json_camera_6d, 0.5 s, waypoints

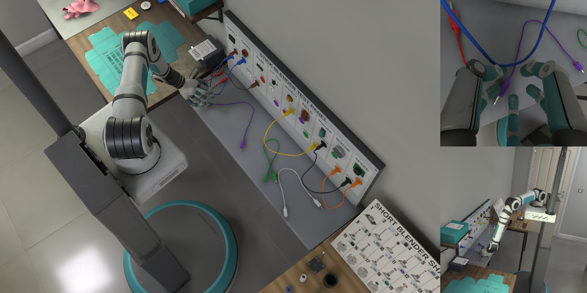R -58 -218 1957, 73 38 57, -32 92 -21, 44, tips 0 -30 147, 28 -9 147, 17 24 146, -18 24 147, -29 -10 147. Base. Camera 1692, -7 -45 -89
{"arm": {"position": [-0.058, -0.218, 1.957], "rotation": [0.603, 0.031, -0.797, -0.320, 0.925, -0.206], "gripper": 0.044, "thumb": [0.000, -0.030, 0.147], "index": [0.028, -0.009, 0.147], "middle": [0.017, 0.024, 0.146], "ring": [-0.018, 0.024, 0.147], "little": [-0.029, -0.010, 0.147]}, "base": [0.000, 0.000, 0.000]}

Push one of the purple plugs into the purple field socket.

{"arm": {"position": [-0.048, -0.269, 1.776], "rotation": [0.344, 0.174, -0.923, -0.625, 0.776, -0.087], "gripper": 0.044, "thumb": [0.000, -0.030, 0.146], "index": [0.028, -0.009, 0.146], "middle": [0.018, 0.024, 0.146], "ring": [-0.018, 0.024, 0.147], "little": [-0.029, -0.010, 0.147]}, "base": [0.000, 0.000, 0.000]}
